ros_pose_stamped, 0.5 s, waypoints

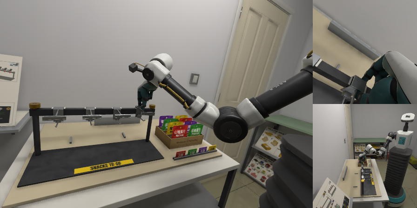R 553 -372 1050, 0 2 -100, 61 -80 -2, 8, tips 15 30 124, 15 62 125, 7 45 63, -10 43 56, -22 42 51. Base. Camera 378 242 1230, 17 -96 -24, -97 -21 14
pose: {position: {x: 0.5530, y: -0.3719, z: 1.0500}, orientation: {x: -0.947, y: -0.320, z: -0.006, w: 0.010}}
gripper: {position: 0.0078}
thumb: {thumb_x: 0.0153, thumb_y: 0.0304, thumb_z: 0.1240}
index: {index_x: 0.0153, index_y: 0.0618, index_z: 0.1252}
middle: {middle_x: 0.0067, middle_y: 0.0445, middle_z: 0.0629}
ring: {ring_x: -0.0104, ring_y: 0.0426, ring_z: 0.0559}
little: {little_x: -0.0219, little_y: 0.0415, little_z: 0.0508}
base: {forward: 0.0000, left: 0.0000, turn_left: 0.000}

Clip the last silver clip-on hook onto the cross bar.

pose: {position: {x: 0.5524, y: -0.3718, z: 1.0390}, orientation: {x: -0.948, y: -0.319, z: -0.006, w: 0.010}}
gripper: {position: 0.0000}
thumb: {thumb_x: 0.0198, thumb_y: 0.0606, thumb_z: 0.1111}
index: {index_x: 0.0206, index_y: 0.0321, index_z: 0.1113}
middle: {middle_x: 0.0066, middle_y: 0.0446, middle_z: 0.0629}
ring: {ring_x: -0.0106, ring_y: 0.0429, ring_z: 0.0558}
little: {little_x: -0.0215, little_y: 0.0415, little_z: 0.0507}
base: {forward: 0.0001, left: -0.0001, turn_left: 0.000}
